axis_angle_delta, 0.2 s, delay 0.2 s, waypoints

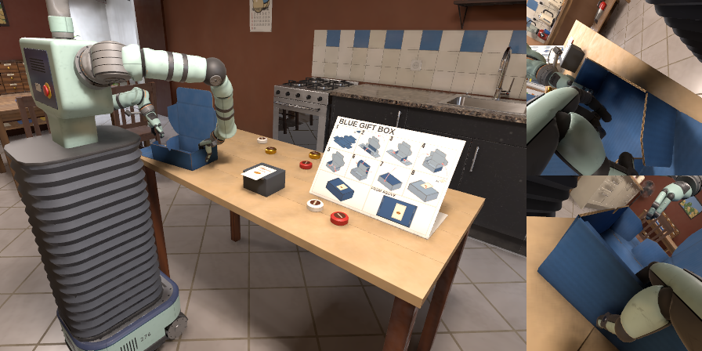R 429 -134 27, -2 14 -99, -16 98 14, 3, tips 13 30 104, 17 45 105, 1 46 105. L 359 113 92, 18 2 -98, 2 100 2, 28, tips 13 -11 91, 13 -67 92, 5 -37 62. Base. Camera -391 -1217 545, 68 61 -41, 67 -74 1

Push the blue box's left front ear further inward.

right position: 0.0 0.0 0.0; rotation: 0.09 0.70 -0.71 0.1; gripper: 0.0; thumb: 0.5 3.4 -2.0; index: -0.2 -2.4 -1.4; middle: 0.3 -1.1 -0.6
left position: -2.2 -0.6 -3.0; rotation: -0.12 0.99 0.06 8.3; gripper: 2.8; thumb: 0.0 0.0 0.0; index: 0.0 0.0 0.0; middle: 0.0 0.0 0.0
